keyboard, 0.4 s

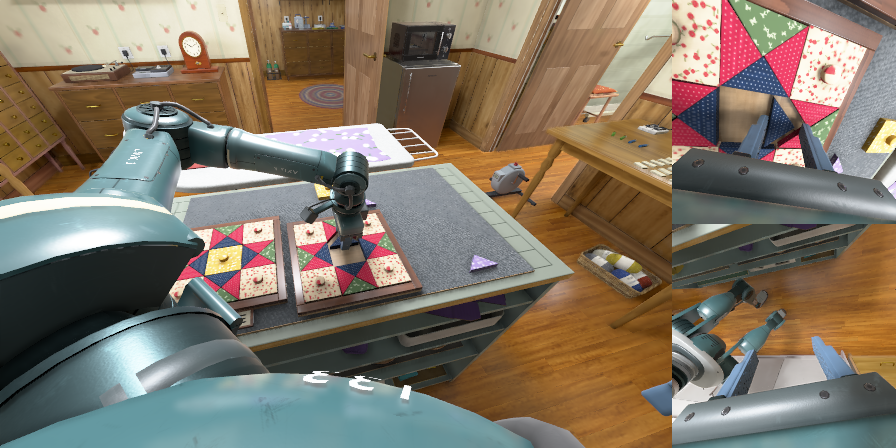R 358 298 73, -22 97 -6, 93 23 29, 75. L 16 437 425, -5 97 22, -22 -22 95, 44. Base. Head 38 43. Camera 473, 0 68 73, 100 0 0

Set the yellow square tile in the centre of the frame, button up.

L> a3 w15
